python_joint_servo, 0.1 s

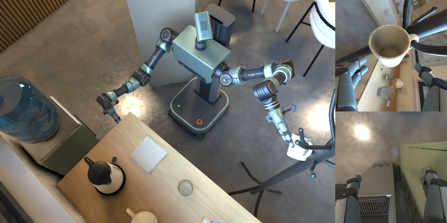R joints 57 1 58 0 -113 -90, 664 -250 761, 3 -1 -100, 2 100 -1, 126, tips 0 -75 146, 12 74 147, -12 74 147. L joints 32 134 93 -106 87 30, 318 680 1320, 32 86 -40, 53 19 83, 104, tips 0 61 145, 12 -61 146, -12 -60 146. Torso joints 487. Camera 861 577 2425, -26 -31 -92, -67 74 -6
right.servo_j([1.001, 0.021, 1.012, 0.003, -1.976, -1.569])
right.gripper.move(0.126)
right.move_thumb(0.000, -0.075, 0.146)
right.move_index(0.012, 0.074, 0.147)
right.move_middle(-0.012, 0.074, 0.147)
left.servo_j([0.562, 2.336, 1.629, -1.845, 1.527, 0.525])
left.gripper.move(0.104)
left.move_thumb(0.000, 0.061, 0.145)
left.move_index(0.012, -0.061, 0.146)
left.move_middle(-0.012, -0.060, 0.146)
torso.move(0.487)

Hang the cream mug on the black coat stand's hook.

right.servo_j([1.002, 0.021, 1.009, 0.002, -1.975, -1.569])
left.servo_j([0.509, 2.404, 1.698, -1.783, 1.512, 0.639])
left.gripper.move(0.105)
left.move_thumb(0.000, 0.062, 0.145)
left.move_middle(-0.012, -0.061, 0.147)
